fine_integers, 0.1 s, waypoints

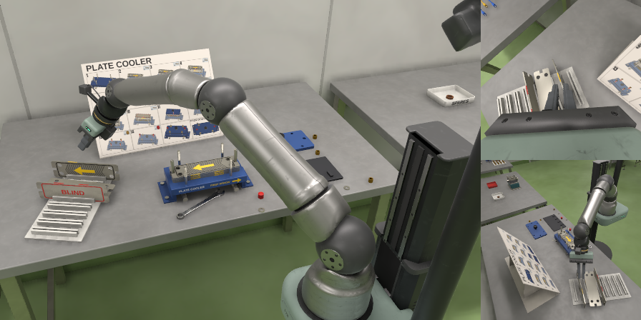R 515 -630 132, 52 -31 -80, -62 -77 -11, 9. Camera 461 558 856, -27 -77 -57, -95 32 2
51489,-63026,13229,26919,-10044,9509,899

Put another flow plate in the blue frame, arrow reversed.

52265,-63516,10841,28771,-5990,7792,949
